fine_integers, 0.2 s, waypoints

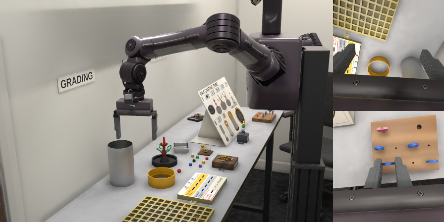R -5 -708 76, 49 -8 -87, -25 -97 -6, 21. L 484 395 273, -1 0 -100, 100 0 -1, 110. Base. Camera 134 1566 696, 20 -94 -27, -98 -20 -2
-450,-70790,7584,29958,-4079,8120,2088,48427,39472,27333,-22176,-22177,29,11000,0,0,0

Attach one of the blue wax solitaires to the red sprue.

1230,-66649,9999,31781,-4324,8435,1989,48449,39456,27335,-22181,-22179,42,11000,6,6,3
